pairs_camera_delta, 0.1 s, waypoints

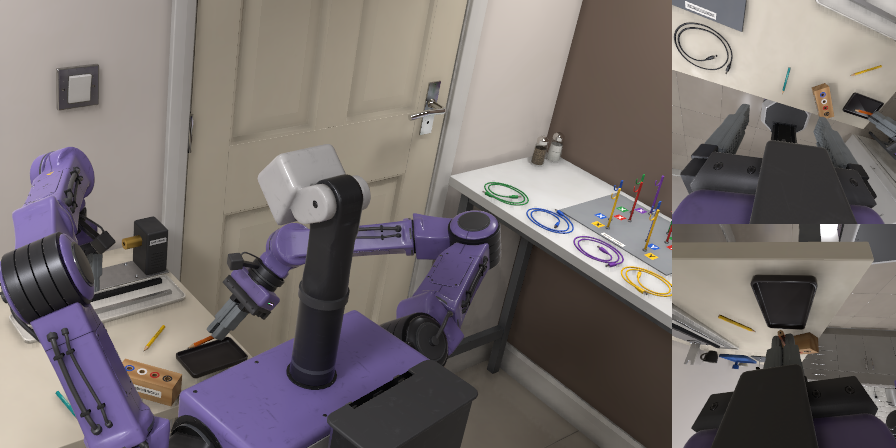R -220 198 1777, -66 75 8, 63 60 -50, 6. L -435 109 1525, -13 86 49, 70 -27 66, 94. Camera 1135, 13 -86 -49

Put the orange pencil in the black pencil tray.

R: position x=+10 y=+12 z=+24 rotation rx=-11.5 ry=+5.9 rz=-1.2 grip=-6 | L: position x=+0 y=+0 z=+0
